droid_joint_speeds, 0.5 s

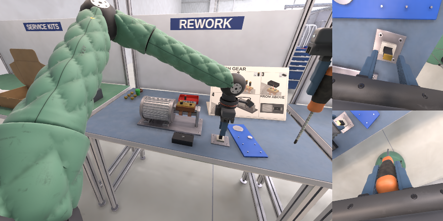R joints 117 38 -82 115 -60 102 -100, 579 -69 332, 0 0 -100, 4 -100 0, 29. L joints -52 146 49 113 114 -64 -8, 706 137 62, 0 0 -100, -94 -34 0, 39. Torso joints 513. Base. Camera 138 51 449, 72 49 -48, 56 -83 -1

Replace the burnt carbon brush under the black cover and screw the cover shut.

[0.00, 0.00, 0.00, 0.00, 0.00, 0.00, 0.00, 1.00, -0.02, 0.01, -0.01, 0.00, -0.01, 0.02, 0.01, 1.00, 0.000, 0.000, 0.000, 0.000]
